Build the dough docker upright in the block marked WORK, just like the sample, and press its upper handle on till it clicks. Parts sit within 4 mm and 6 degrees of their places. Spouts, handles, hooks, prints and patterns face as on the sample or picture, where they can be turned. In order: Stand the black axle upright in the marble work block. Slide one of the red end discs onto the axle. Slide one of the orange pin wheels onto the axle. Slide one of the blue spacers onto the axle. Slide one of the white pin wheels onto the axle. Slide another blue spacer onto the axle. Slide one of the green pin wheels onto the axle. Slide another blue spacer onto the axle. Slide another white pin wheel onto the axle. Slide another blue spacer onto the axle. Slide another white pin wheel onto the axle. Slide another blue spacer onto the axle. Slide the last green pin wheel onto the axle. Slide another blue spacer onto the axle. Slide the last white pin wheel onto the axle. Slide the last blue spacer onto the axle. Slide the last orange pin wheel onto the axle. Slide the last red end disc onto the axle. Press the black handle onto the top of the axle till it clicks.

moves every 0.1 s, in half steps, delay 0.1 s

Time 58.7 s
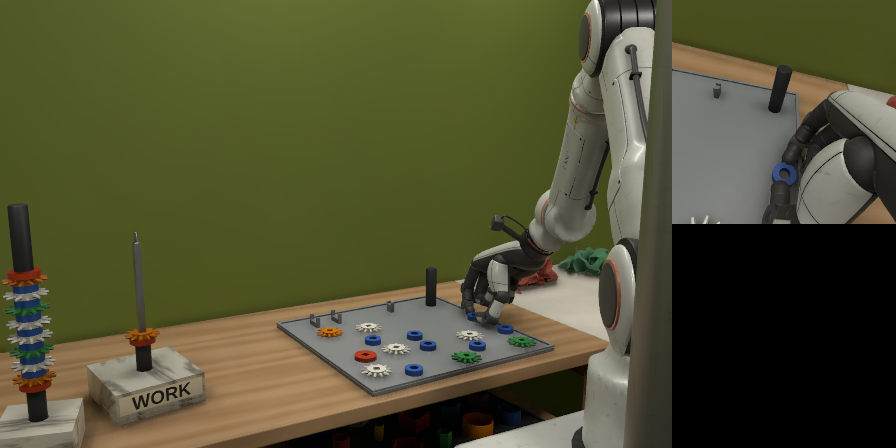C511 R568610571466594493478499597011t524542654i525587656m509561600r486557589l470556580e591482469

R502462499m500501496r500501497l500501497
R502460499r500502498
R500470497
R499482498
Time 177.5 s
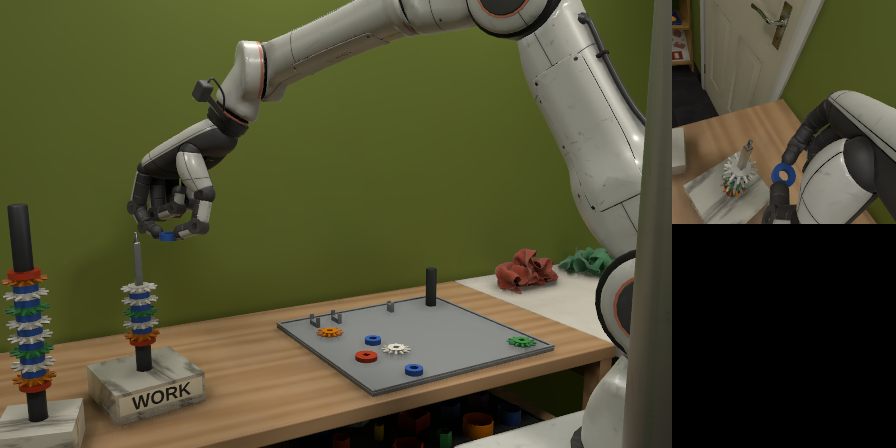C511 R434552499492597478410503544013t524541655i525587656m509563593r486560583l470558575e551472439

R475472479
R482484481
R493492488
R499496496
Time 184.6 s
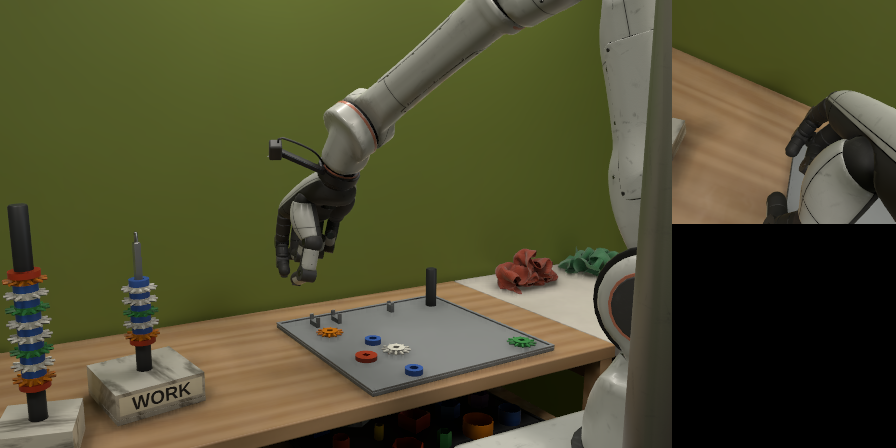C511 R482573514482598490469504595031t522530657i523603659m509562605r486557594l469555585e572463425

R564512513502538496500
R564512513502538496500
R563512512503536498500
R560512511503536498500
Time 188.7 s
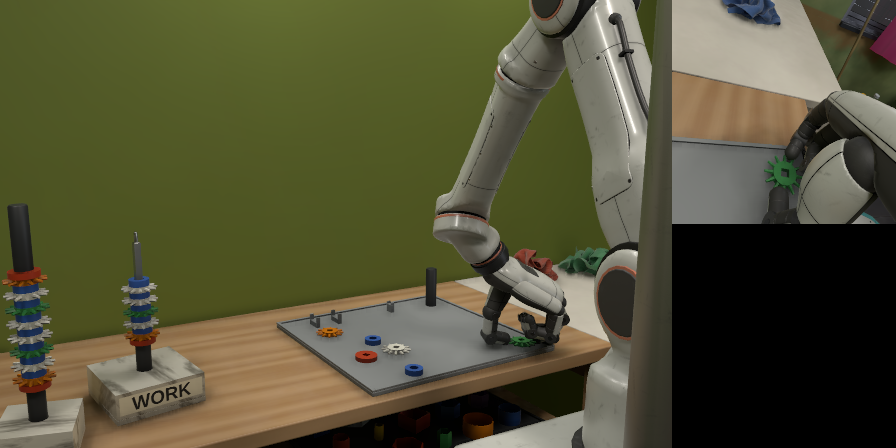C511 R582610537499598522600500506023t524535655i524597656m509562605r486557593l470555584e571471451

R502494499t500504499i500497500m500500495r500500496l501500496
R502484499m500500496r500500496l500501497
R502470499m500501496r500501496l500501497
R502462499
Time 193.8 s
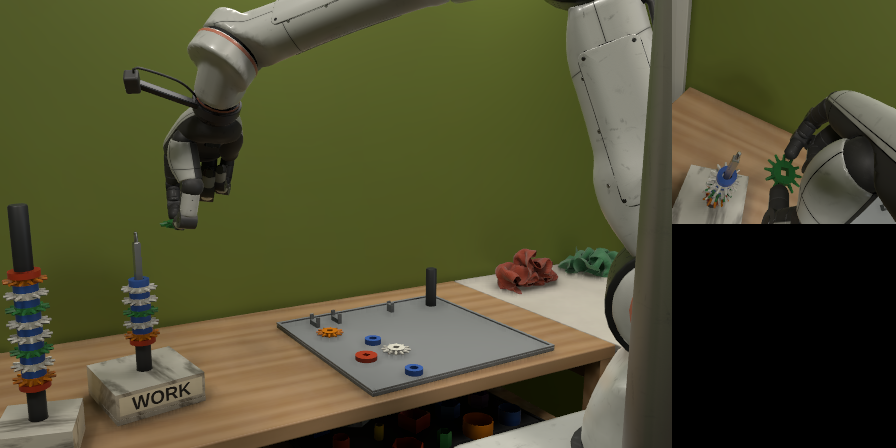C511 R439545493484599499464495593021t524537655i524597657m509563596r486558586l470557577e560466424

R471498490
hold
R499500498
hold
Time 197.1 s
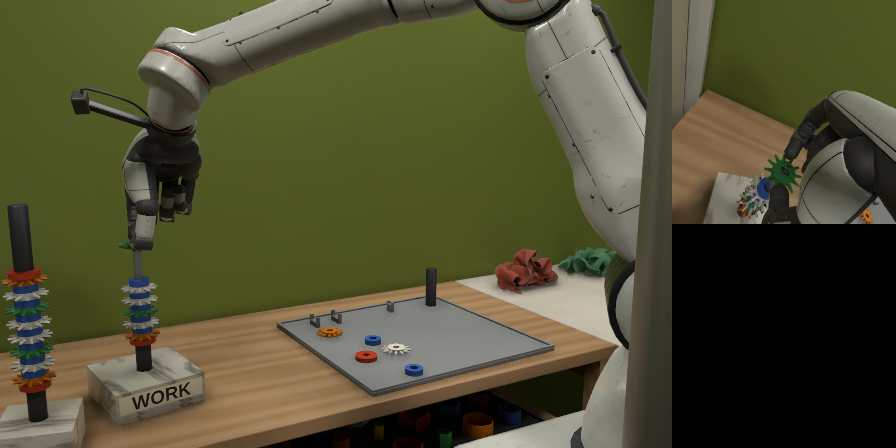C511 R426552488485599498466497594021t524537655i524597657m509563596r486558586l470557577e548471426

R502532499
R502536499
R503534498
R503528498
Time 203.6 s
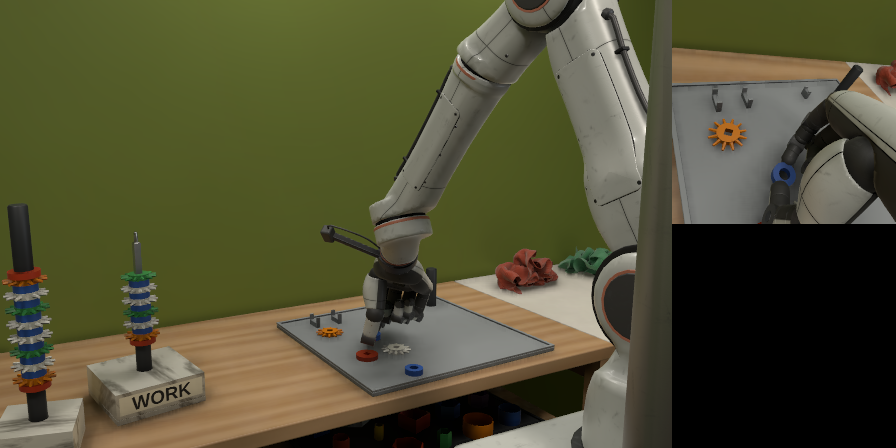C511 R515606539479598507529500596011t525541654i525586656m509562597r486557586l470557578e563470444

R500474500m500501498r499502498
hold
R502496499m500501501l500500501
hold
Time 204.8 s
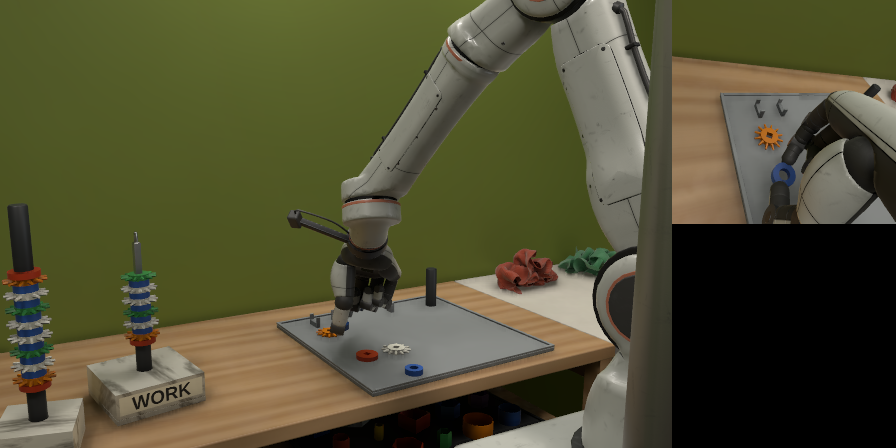C511 R498600531479598504518500598012t524541655i525587656m509562596r486559586l469557577e562468438

R420486456498474501500m500501499r500500499
R422472457497474502500t500505498i500496499l501501499
R427460459496472501500m500500498r500501498
R431448465497472502500
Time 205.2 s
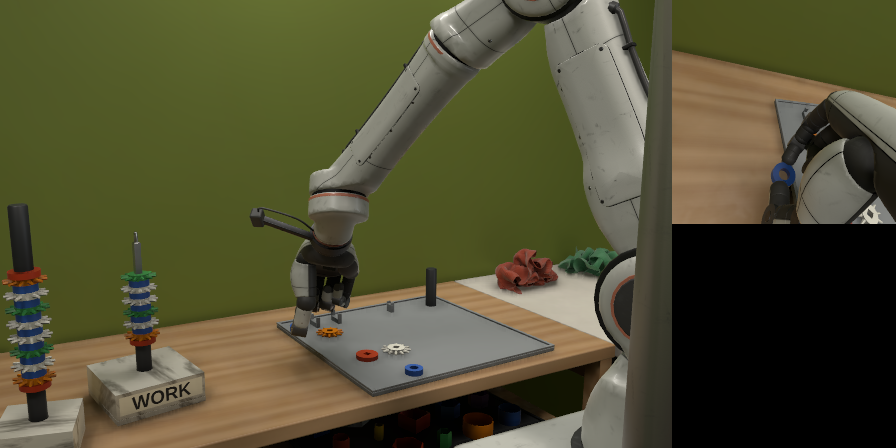C511 R482597522480598499501501600012t525541655i525587656m509563595r486559585l469557577e559469436

R436440467497472502500
R438432467497470502500
R441432467497468500500
R442428469497470500500
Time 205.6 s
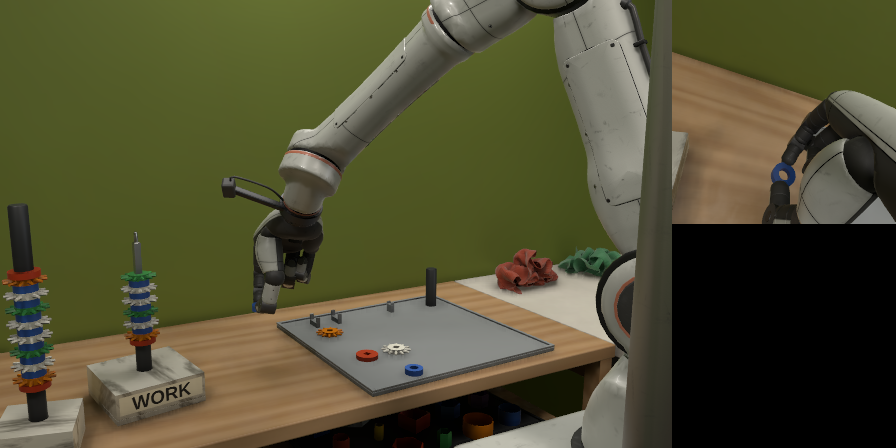C511 R467585514480598494480502598012t524541654i525587657m509562594r486559584l470558576e560467432

R444428471497470502500
R445426472497472502500
R445426472497472502500
R445426469497474502500
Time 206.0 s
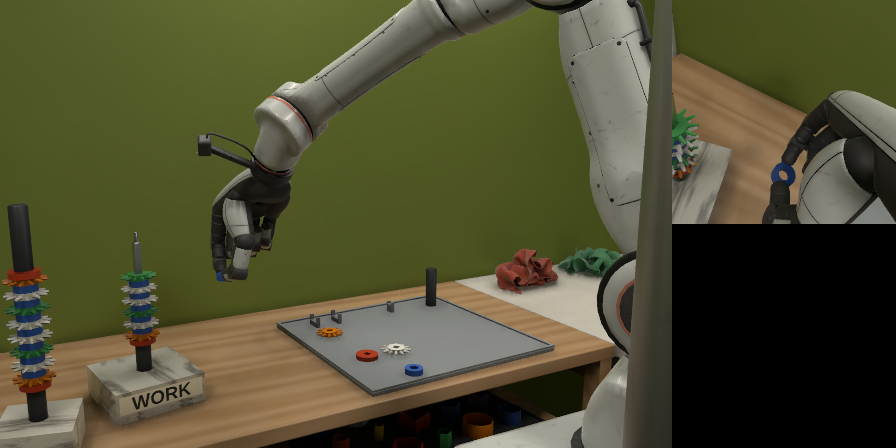C511 R453568506483598488457504590012t524541654i525586657m509562594r486559584l470558576e561467430

R445428469496476501500
R445430469496480501500
R448434470497482502500
R455446472498486501500
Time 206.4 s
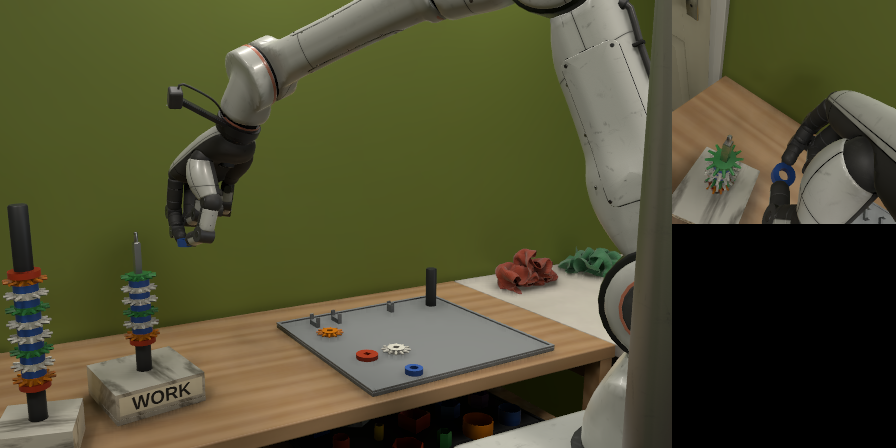C511 R440553498486598483442506581012t524541654i525586657m509562594r486559584l470558576e558468430

R460456475498490501500
R468474479498494501500
R478486485
R490494490
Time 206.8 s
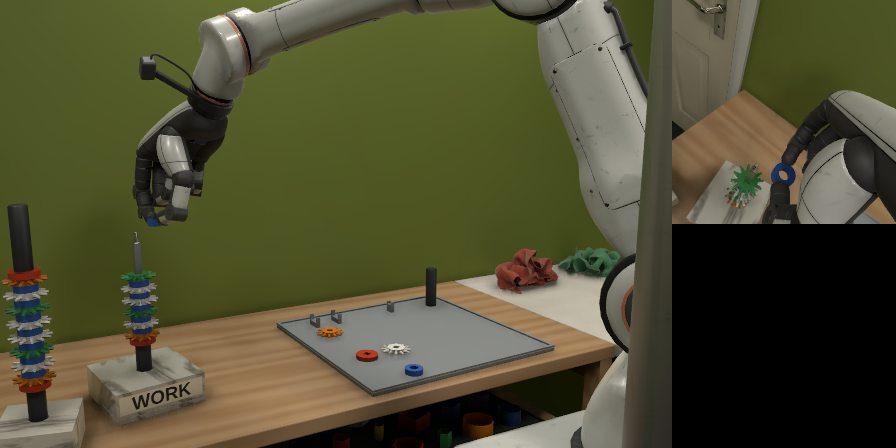C511 R432545493488598482437506577012t524541654i525586657m509562594r486559584l470558576e554469431

hold
hold
R495498494501500502500
R487498487
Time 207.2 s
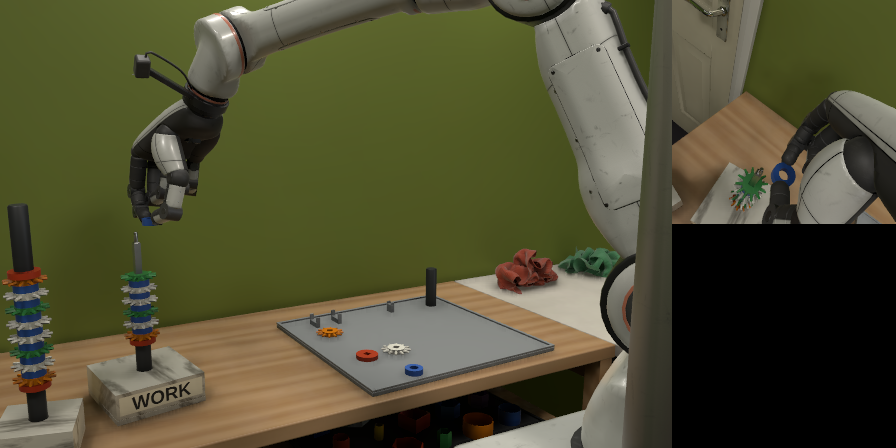C511 R431545493487597482437506577012t524541654i525586657m509562594r486559584l470558576e553469431

R482498484504500502500
R482498484
R488500484
R495504491t501503499
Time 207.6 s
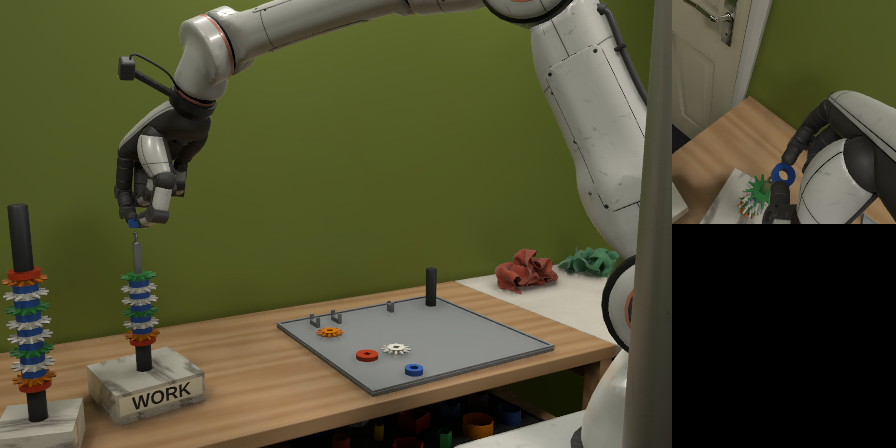C511 R426545489486598484436504577012t524541654i525586657m509562594r486559584l470558576e551470430

R499506496
R500510497
R503512498
R503514498
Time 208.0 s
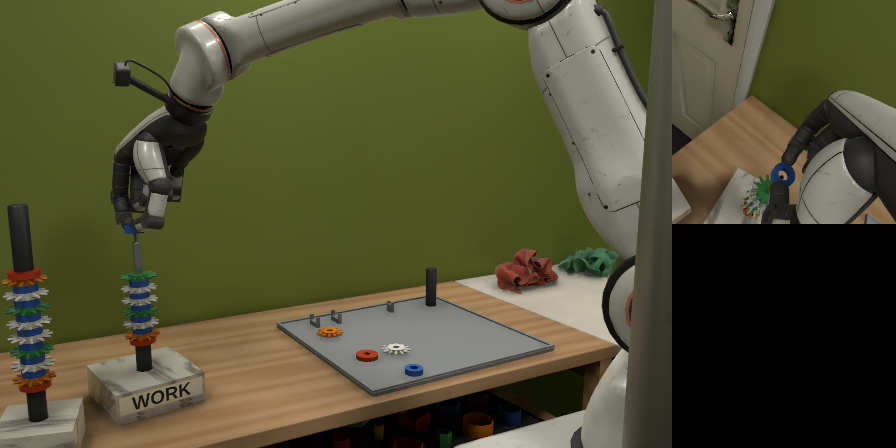C511 R425547488486598484437504577012t525541655i525586657m509562594r486559584l470558576e551470430

R504514499t500503499i501497499m500500501r500500501
R503512500m500500502l500499501
R501512502r500499501
R501514502i500497499
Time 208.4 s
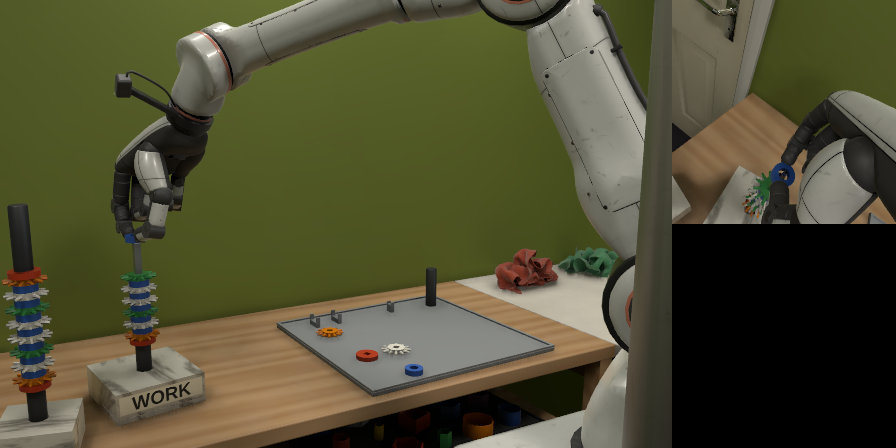C511 R425551489486598484436504577012t525541655i525586657m509562595r486559585l469557577e550470430

R503520500
R504524499
R503532498
R503534498
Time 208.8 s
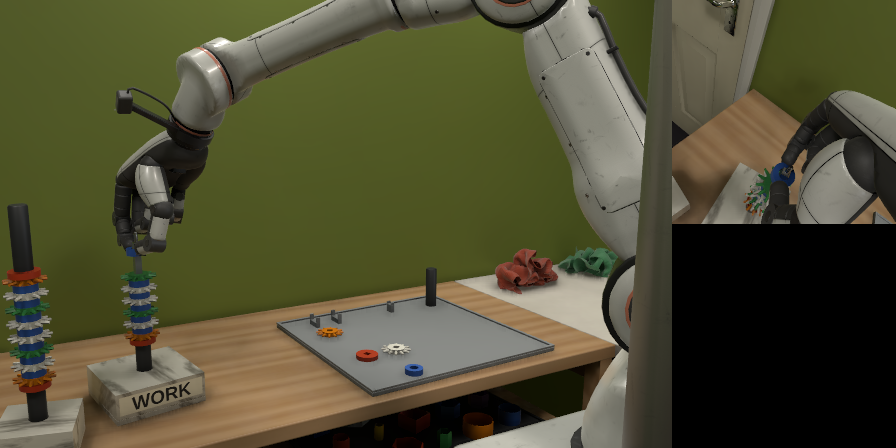C511 R425556489486598484436504577012t525541655i525586657m509562596r486558585l469557577e549471431

R503530498
R503520498
hold
hold
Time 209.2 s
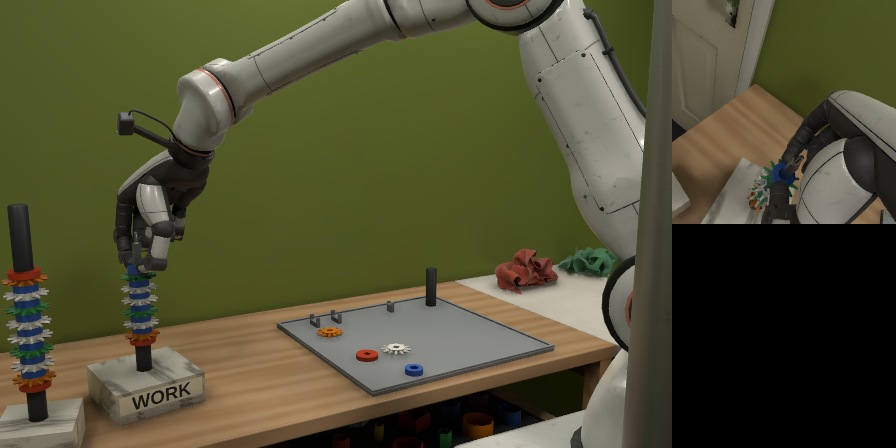C511 R425562488486598484436504577012t525541655i525586657m509562596r486558585l469557577e548472431

R503498500
hold
Rt500502499i501498499m500500501
Rt500501500i500499500m500500501
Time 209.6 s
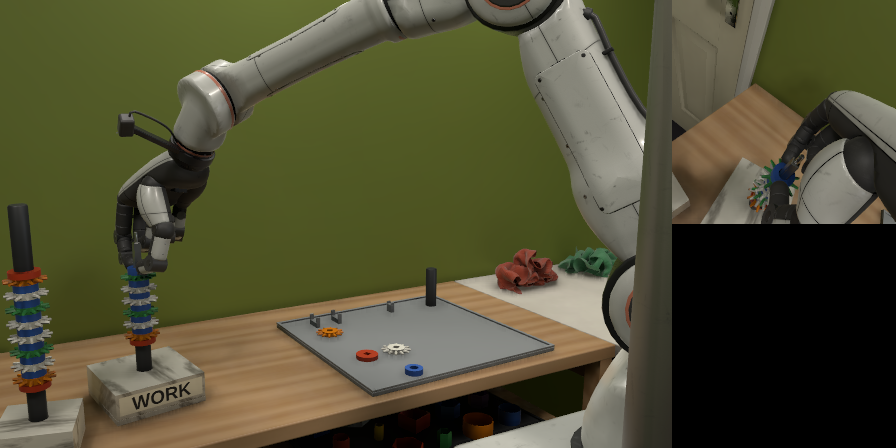C511 R425562489486598484436504577012t525541655i525586657m509562596r486558585l469557577e548472431

R502496499t500499500i500501500m500500499
R502494499t500499500m500500499
R504492499t500498500i500502500
R511486504t500497500i500503500
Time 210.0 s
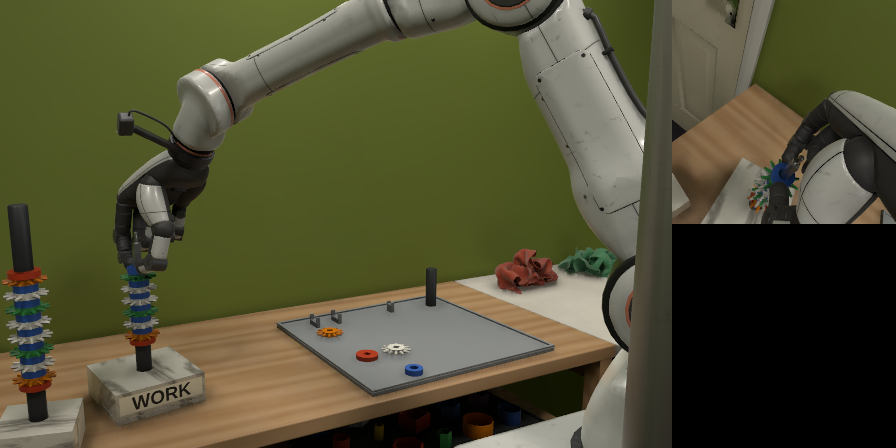C511 R425562488486598484437504577014t525540655i525588657m509562596r486558585l469557577e548472431

R520482512t500495500i499507500m500500502r500500501l500500501
R531482524t498491503i498512500m500500506r500500503l501499503
R544484534t497492505i498512502m500500507r500501505l501498504
R562494540t499496502m500500506l501498504
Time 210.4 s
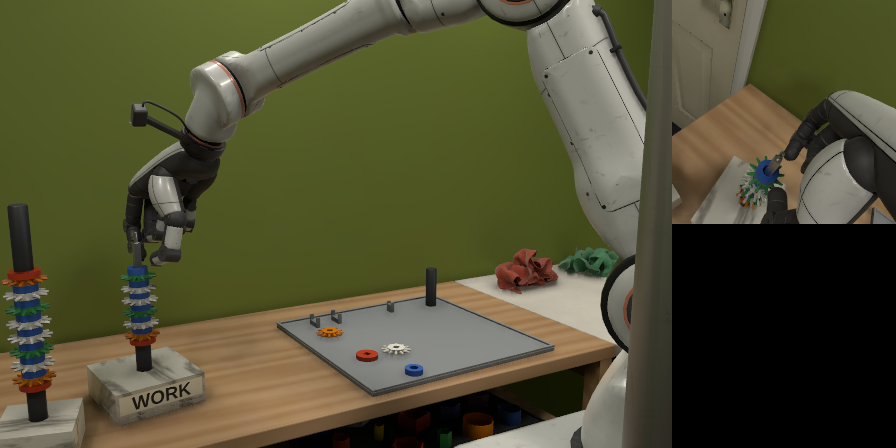C511 R430559492486598484437504577027t524532657i524598657m509562600r486558588l469556579e551470431

R578508540r500500503l500500502
R591522541t500501499m499500502r499499502l500500502
R597530538r500499502l500500502
R600536536503500500500m500500501r500499502l501500502
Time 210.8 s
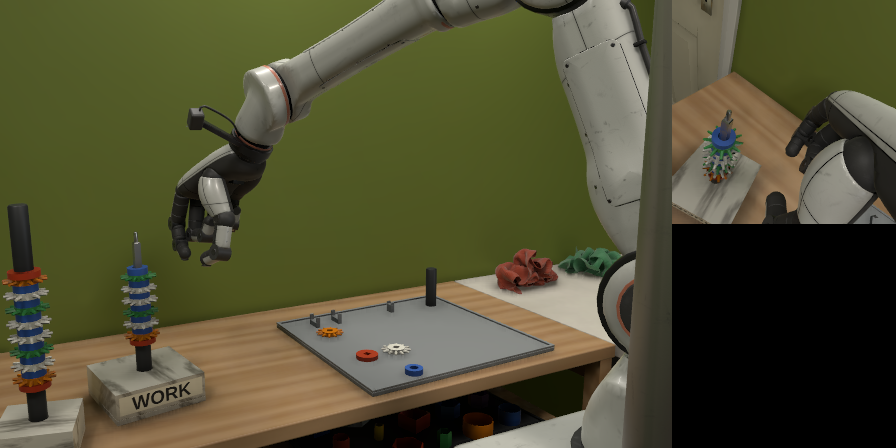C511 R447562501486598484436504577031t523530658i523603659m509562604r486558592l469555583e559467431

R599536534
R597538533r500499501
R597538533500500500500
R597538533
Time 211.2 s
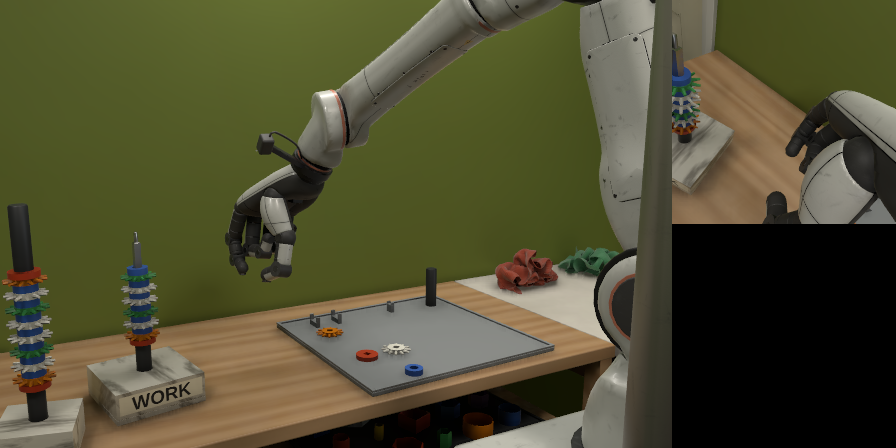C511 R468571509485598485436502577031t523530658i523603659m509562605r486557593l470555585e568465429

R600540533
R597540533503500500500
R597540533
R599542531
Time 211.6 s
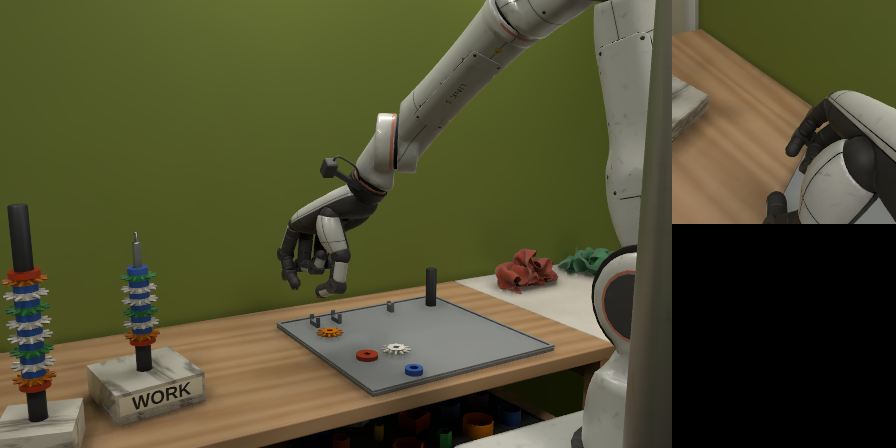C511 R489579517484598486436500577031t523530658i523603659m509562605r486557594l470555585e573464429

R596544531
R595546530502502499500
R590548531
R582554527502500499500
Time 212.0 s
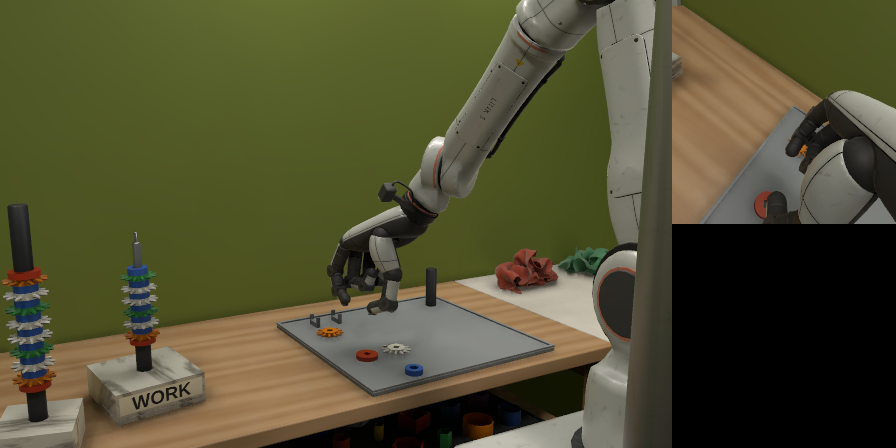C511 R508588523483598487437500578031t523530658i523603659m509562605r486557594l470555585e576465433

R570558524
R548558513
R529556508
R512546503502500499500
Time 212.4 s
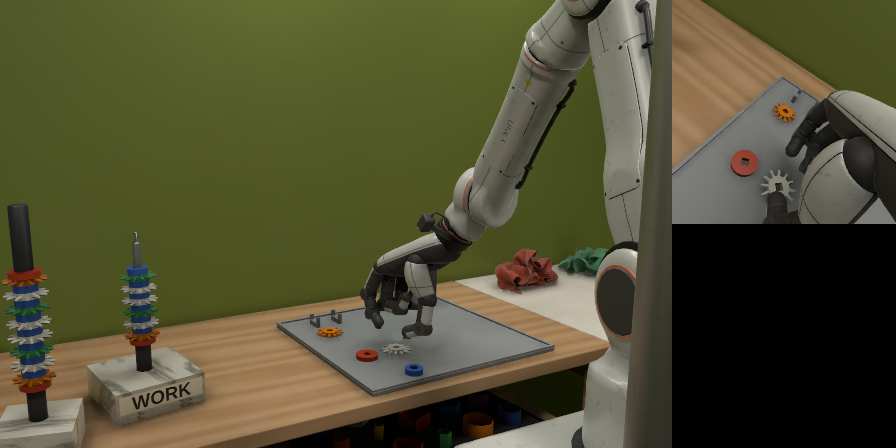C511 R524602529483598487437500578031t523530658i523603659m509562605r486557594l470555585e577467443

R504532499
R502516499
hold
hold
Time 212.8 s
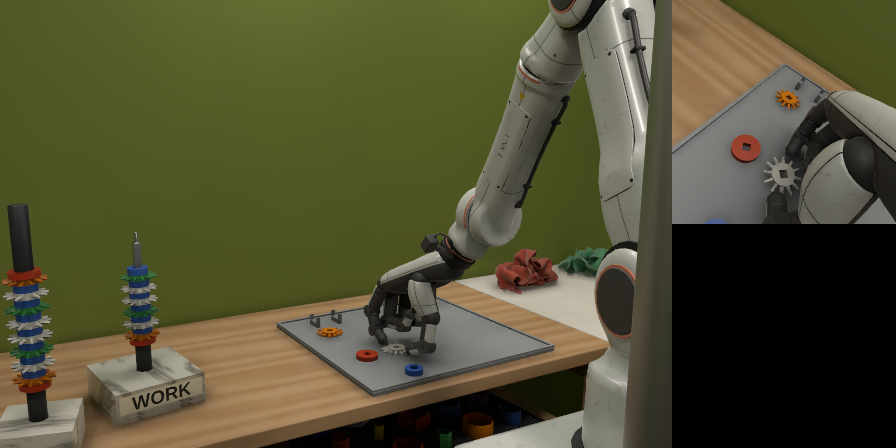C511 R525609529484598487437500578031t523530658i523603659m509562605r486557594l470555585e576470448

hold
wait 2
R498498497
hold
hold
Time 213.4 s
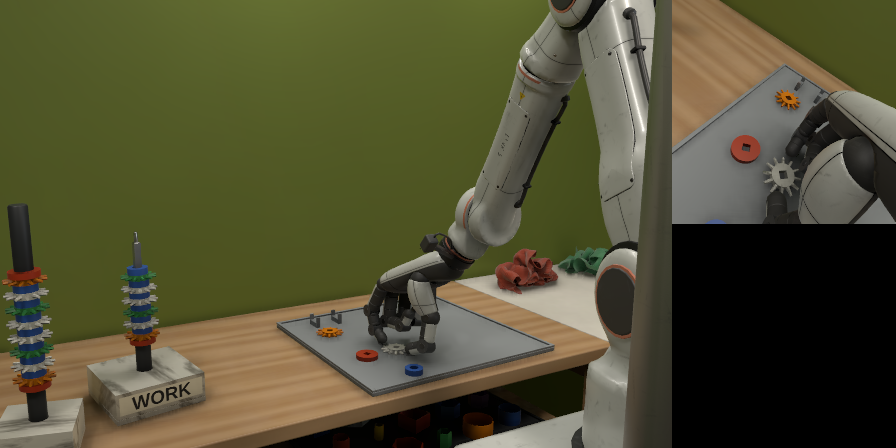C511 R524608529484598488437499578031t523530658i523603659m509562605r486557594l470555585e576470448

hold
R503506500t501505497i501495497
R503514500500502500500
Ri501496498
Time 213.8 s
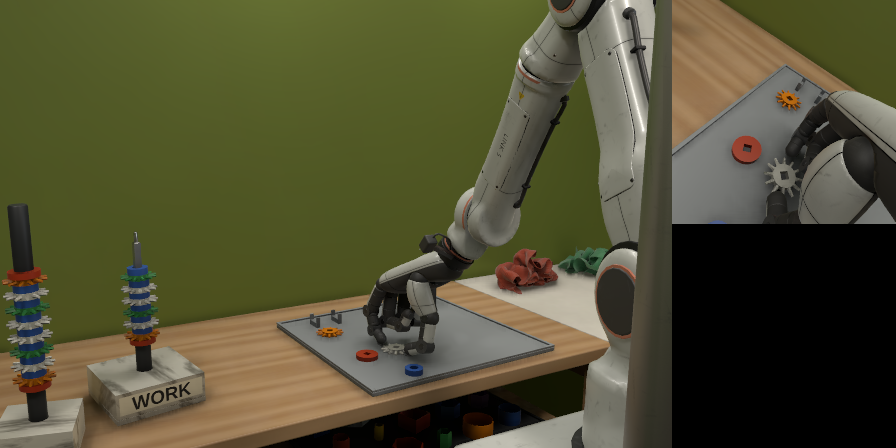C511 R524609529484598488437499578031t523530658i523603659m509562605r486557594l470555585e576470449

Ri500495500
Rt500501500
Ri499500500
Rt500505499i500499499m500500499r500500499l500500499
Rt501507498i501497498m500499495r500500496l501500496
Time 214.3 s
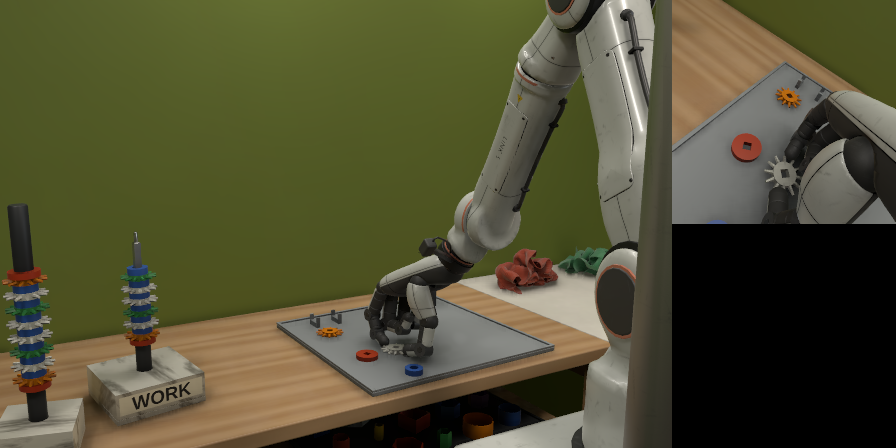C511 R524610529484598488438499578024t524534655i524597656m509562605r486557594l470555585e575470449

R500494500t501507498i501495498r500500496
R500482500t500505499i500496499m500500495r500500496l501501496
R502468499t500503500i500497500m500500495r500500496l501501496
R502462499r500501496l500501497
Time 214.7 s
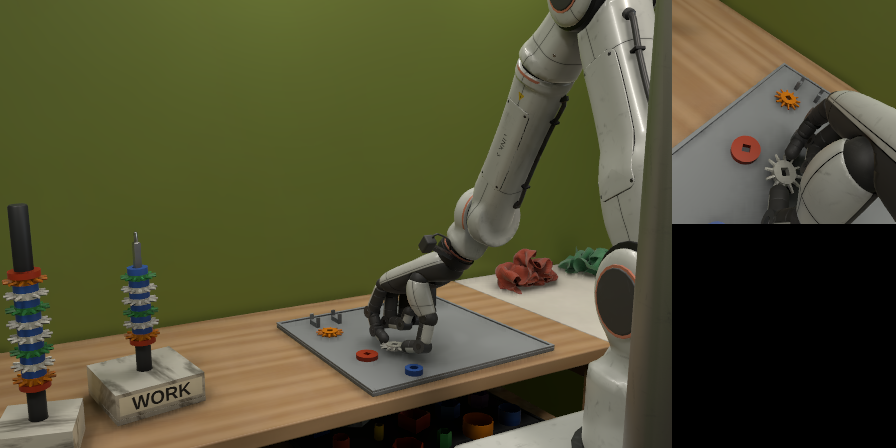C511 R524608529484598488438499578021t524537654i524597656m509561599r486557589l470556580e576470448

R500468497t500503499m500501497l500501498
R499476498m500501498r499502498l500501498
R502486499t500502499i500498499m500501498r499502498
hold
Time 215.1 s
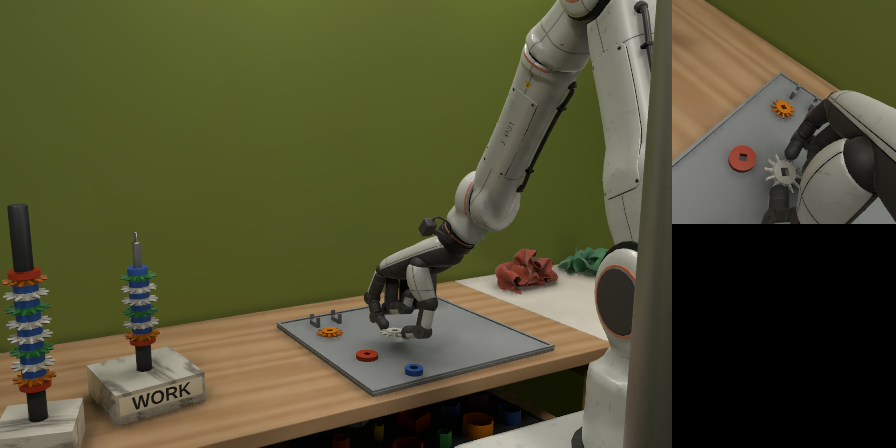C511 R524602529484598488438499578021t524537654i524597657m509562595r486558585l470557576e577467443

hold
Rm500500501
R499498498
R490486497500498500500
R481472495500496500500
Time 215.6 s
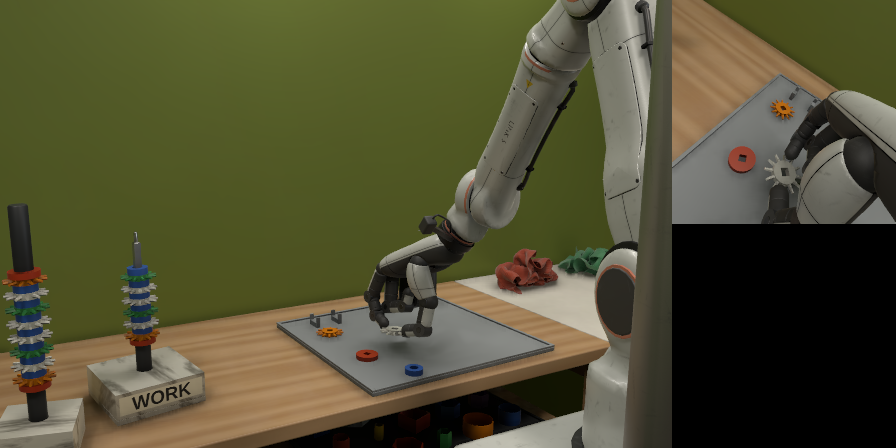C511 R524601529484598488438500578022t524537654i524597656m509563595r486559584l470557576e577467443

R466462489500492500500m500500499
R452458484501490502500
R438454483501486502500
R427450479501482502500
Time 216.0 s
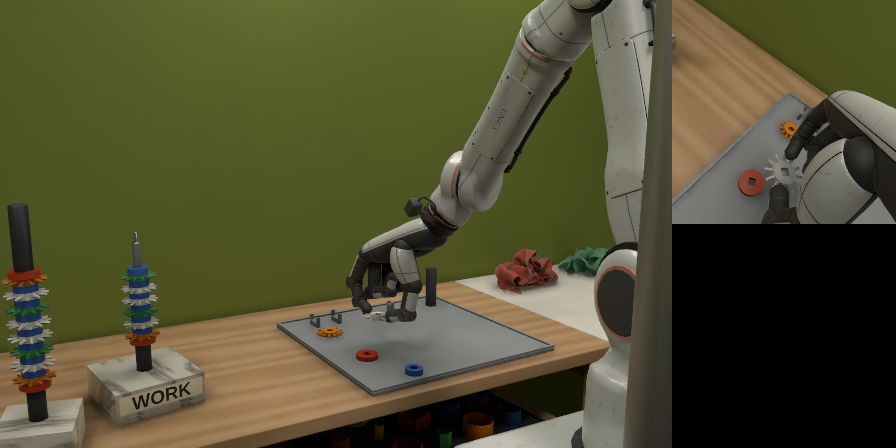C511 R515593526484598487433499574022t524537654i524597656m509563594r486559584l470557576e576466439

R420448476503478500500
R415448476501474502500t500503499i500497499m500500499r500501499l500501499
R412448475501472502500t500502499i500498499
R415450476501472502500t500503499i500497499r500501499
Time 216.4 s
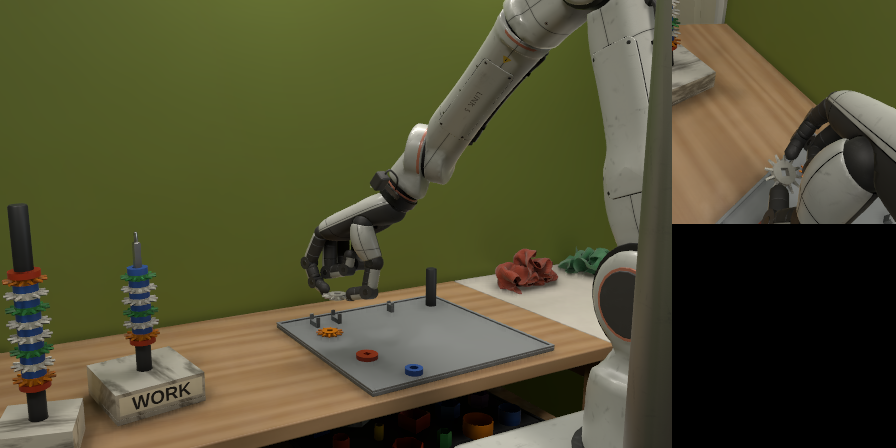C511 R497582521487598486421498561022t524537654i524597656m509563593r486560583l469558575e573465436

R415450476501472502500r500500499
R415452476502470503500
R412450475501468504500m500500501r500499500l501499501
R415450476500470503500r500500501
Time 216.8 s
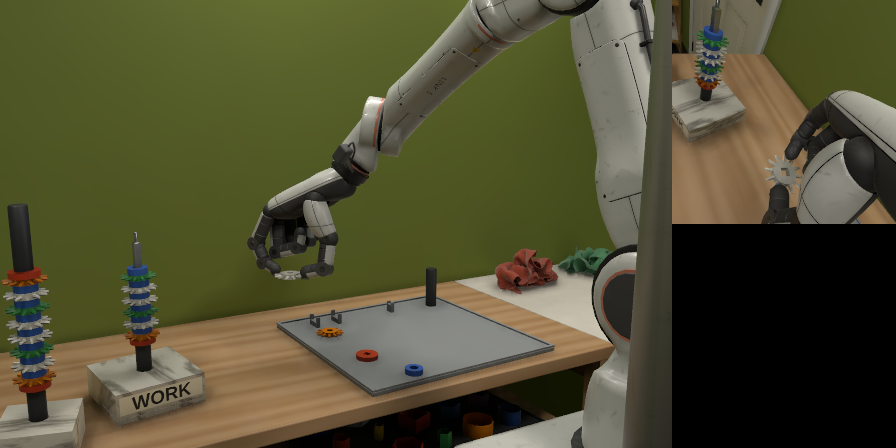C511 R477571516491599486409497541022t524537654i524597656m509563593r486560583l469558575e568467437

R413450477501470502500m500500502r500500502
R415452476502470503500l500500501
R413452474501472504500
R415452473501474504500
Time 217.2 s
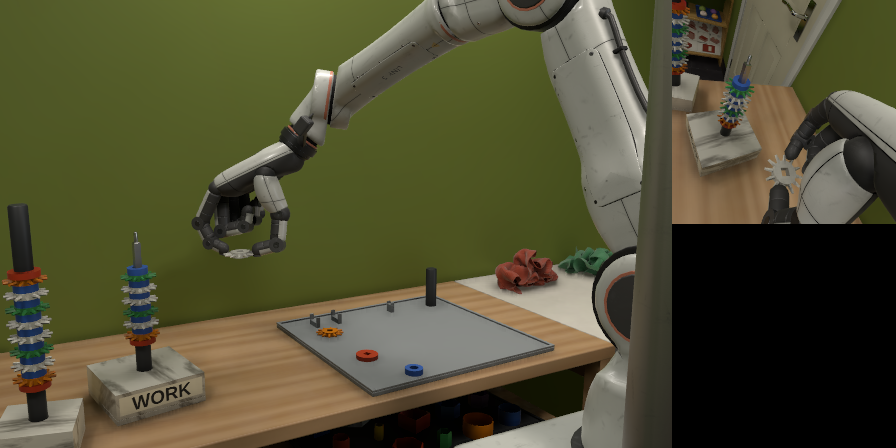C511 R460562511494599485402497521021t524537654i524597656m509562595r486559584l469557576e560470442

R414450471501474504500
R416452472501476502500
R422458472501480502500
R430462473500484503500
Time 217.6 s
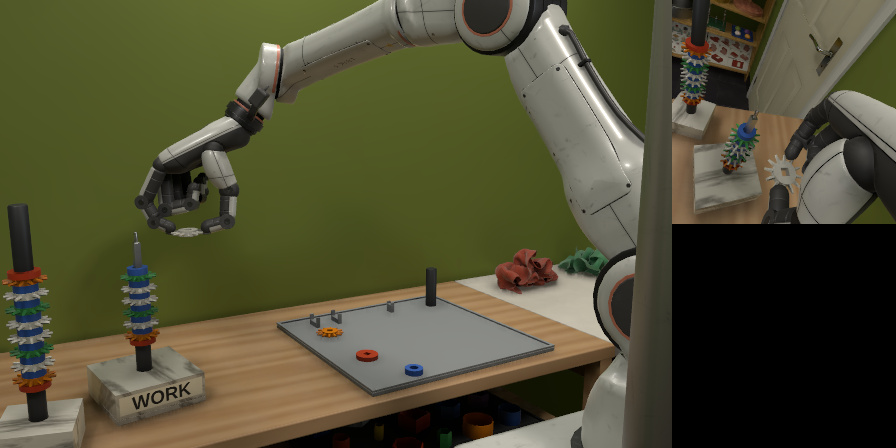C511 R439550504497599486400497500022t524537654i524597656m509563595r486559585l469557577e550476447

R445470472500488503500
R456478474500492503500
R470488475
R484494480500500503500l501500500
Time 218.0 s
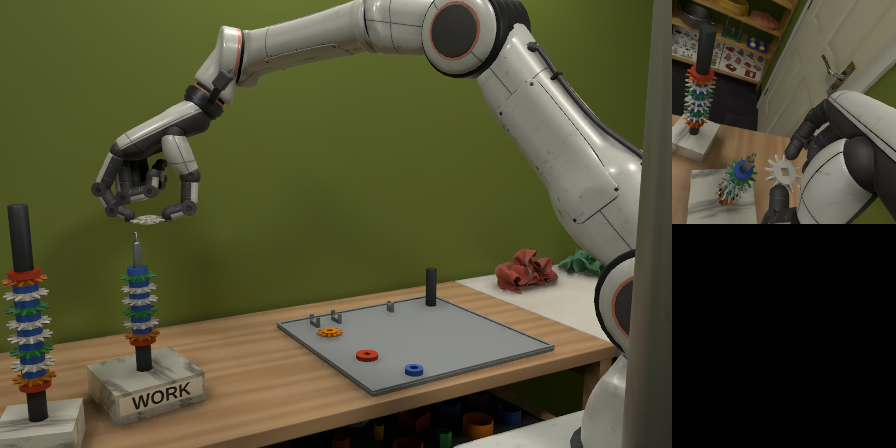C511 R427545499498599486400497491022t524537654i524597656m509563595r486559585l469557577e541482450

R494496487m500500499r500500499
R501496494t500502499i500498499l501500499
hold
hold
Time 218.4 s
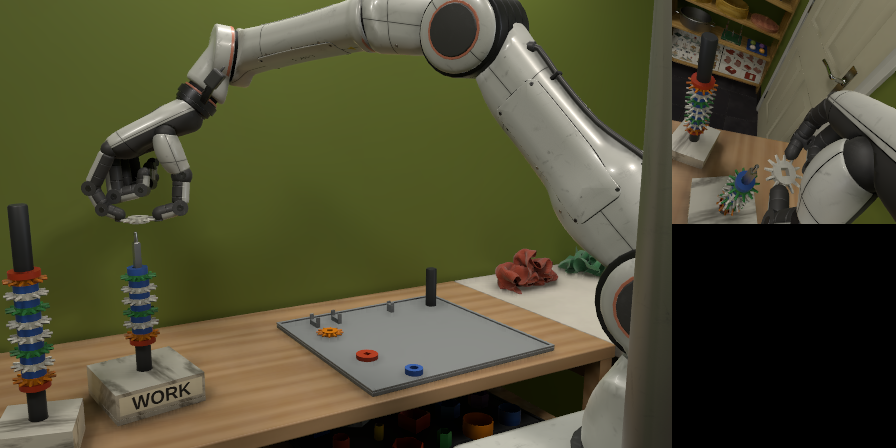C511 R425545496497599486400496491022t524537654i524597656m509563594r486559584l470557576e540482449

hold
hold
R506498501
hold
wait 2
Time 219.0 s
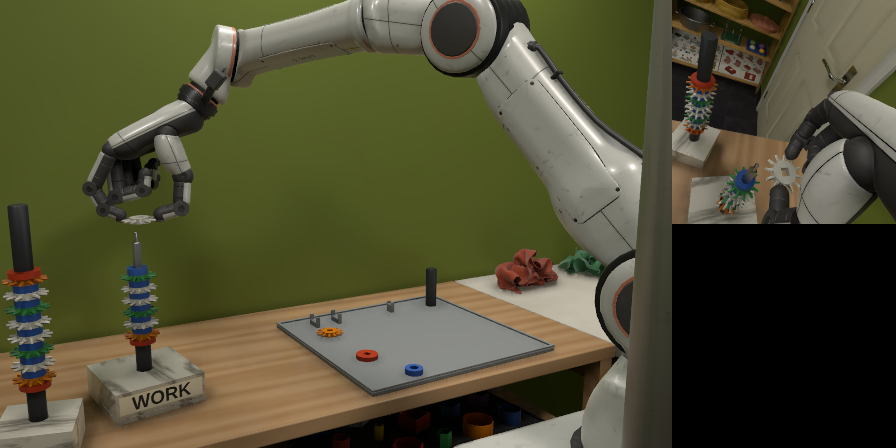C511 R425545497497599486400496491022t524537654i524597656m509563594r486559584l470557576e540482449

R504498486
R505498473500498500500
R506496465
R507498467
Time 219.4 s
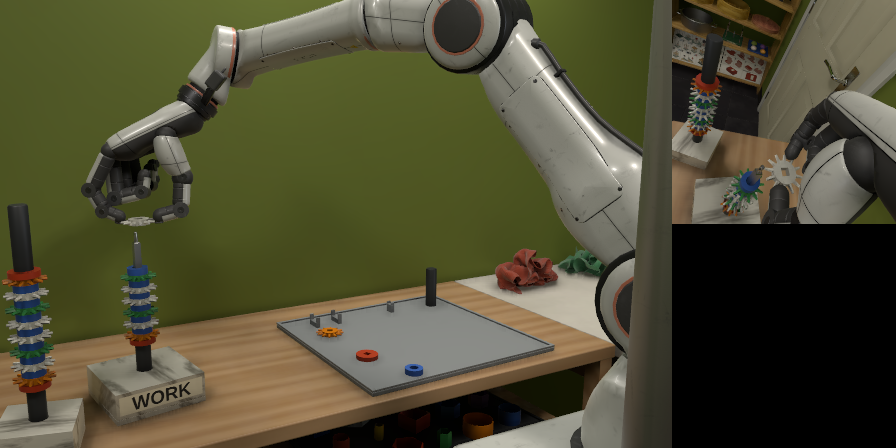C511 R426545494497599485401496491022t524537654i524597656m509563594r486559584l470557576e541481447

R506500475502500499500
R505502483
R504506492
R503510498
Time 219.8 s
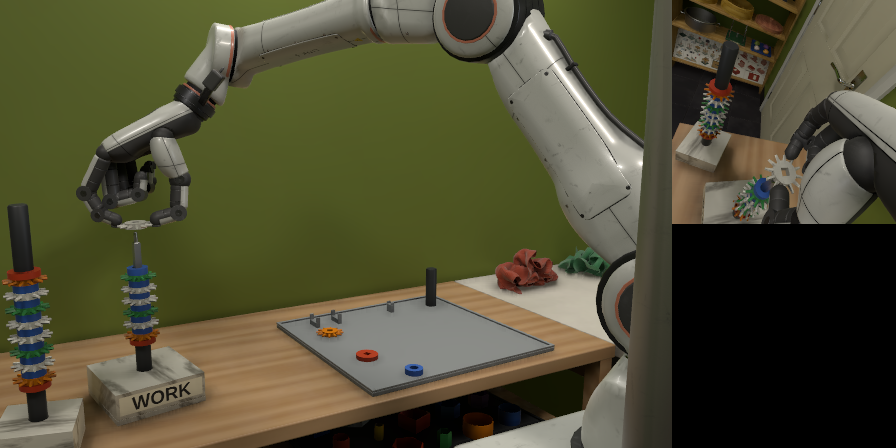C511 R426545489498599486401496490022t524537654i524597656m509563594r486559584l470557576e543478444

R504512499
R504514499
R503512500
R502512499
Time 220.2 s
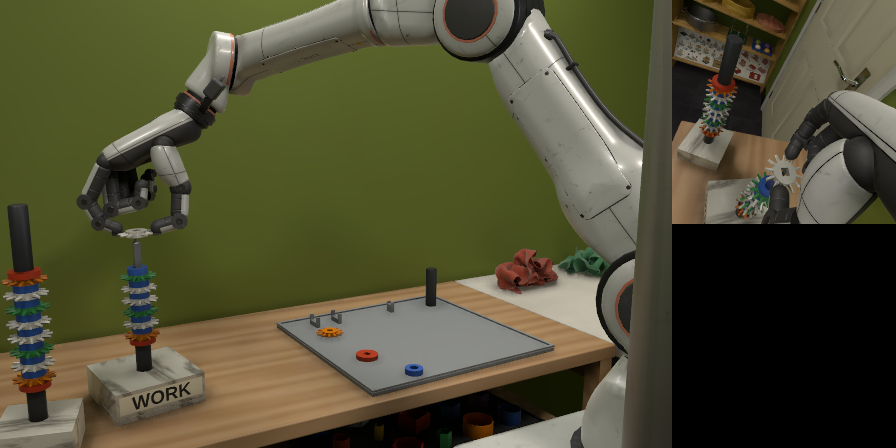C511 R426548488498599486401496490022t524537654i524597656m509563594r486559584l470557576e543478444

R502512499
R502512499
R502506499
hold
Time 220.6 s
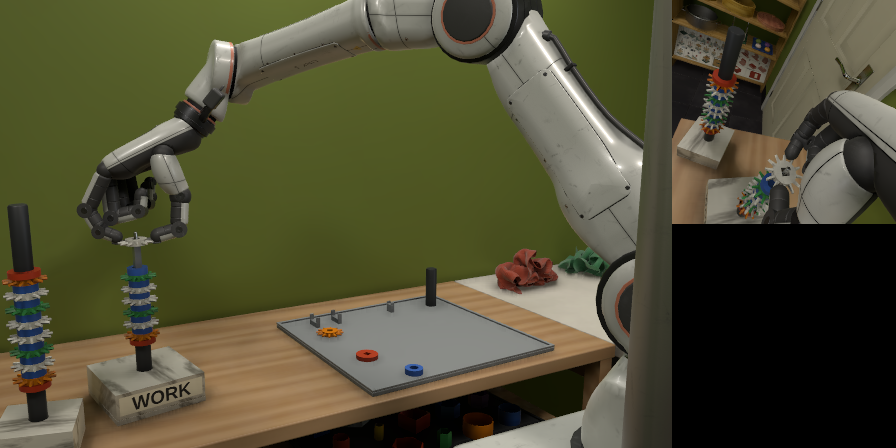C511 R426551488498599486401496490022t524537654i524597656m509563594r486559584l470557576e542479444

hold
hold
R503508500
R504520499
R503528498
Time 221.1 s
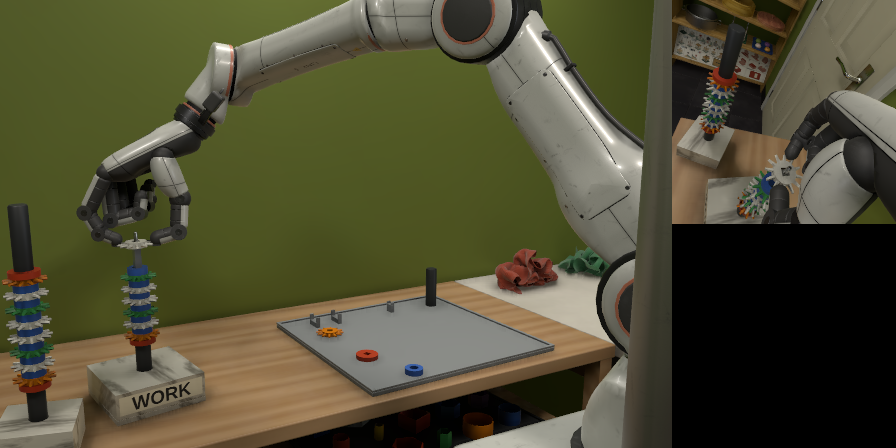C511 R426552488498599486401496490022t524537654i524597656m509563594r486559584l470557576e542479444

R503526498
R503520498
R504512499
R503506500
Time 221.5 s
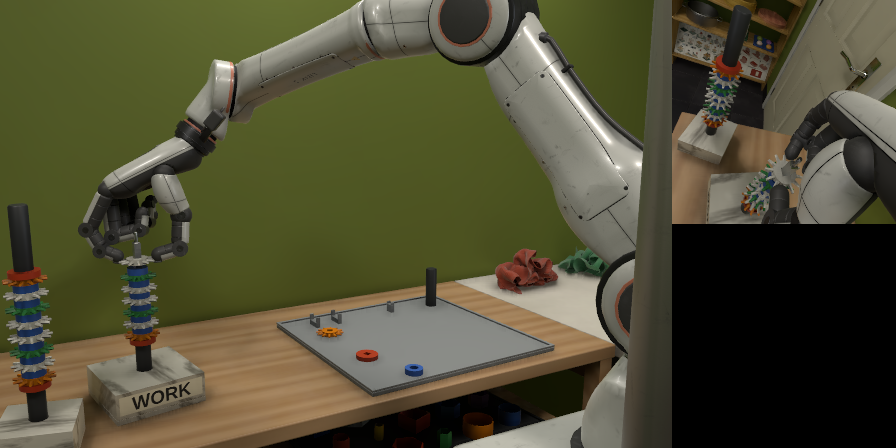C511 R426559488498599486401496490022t524537654i524597656m509563594r486559584l470557576e542479445

hold
hold
hold
R503496498t500502500l500500501
Rt500499501i500501501m500499505r500499503l500499502
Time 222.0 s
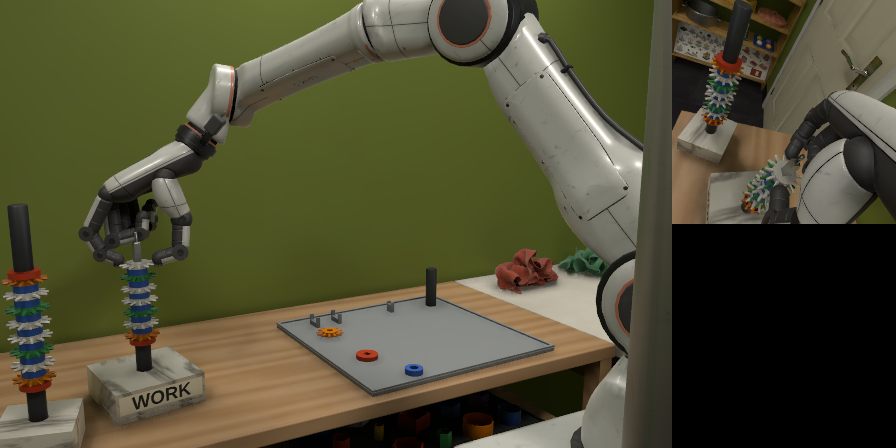C511 R426560488498599486401496490022t524537654i524597656m509563594r486559584l470557576e542479445

R502494499t499495502i499504502m500500509r500498507l500499505
R503492500t499494502i499505502m500500509r500499506l500499504
R502488509i499505501m500500506r499501505
R502482519i500502500r500500503l500500502
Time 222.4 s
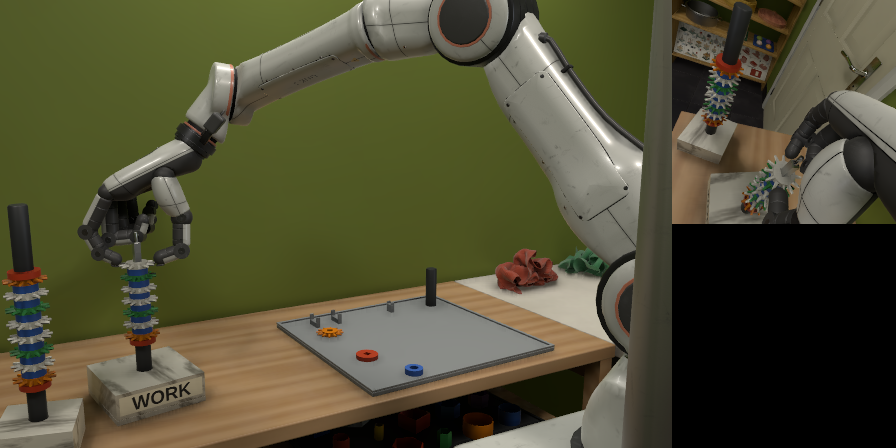C511 R426559488498599486401496490026t523534656i523599658m509562601r486558589l469556580e542479445

R500482536l501500502
R504486548r500499502l501500502
R527500550l501500502
R554512546498502501500
